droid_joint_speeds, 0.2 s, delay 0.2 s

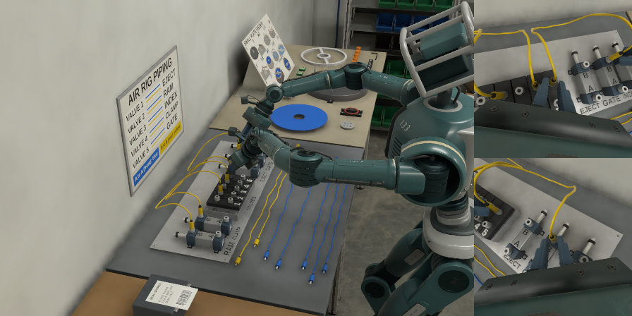R joints 87 38 -98 63 110 -44 -30, 675 -211 90, 45 44 -78, 71 -70 1, 19. L joints 90 10 -103 67 69 -47 42, 654 -25 93, 56 -27 -79, -45 -89 -2, 19. Torso joints 407. Base. Camera 146 1530 1129, 26 -81 -52, -96 -29 -2

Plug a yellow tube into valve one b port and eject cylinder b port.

[0.34, -0.04, -0.21, 0.07, -0.16, -0.56, -0.05, 0.83, 0.20, 0.01, 0.07, -0.04, 0.46, -0.63, -0.75, 0.83, 0.000, 0.000, 0.000, 0.00]
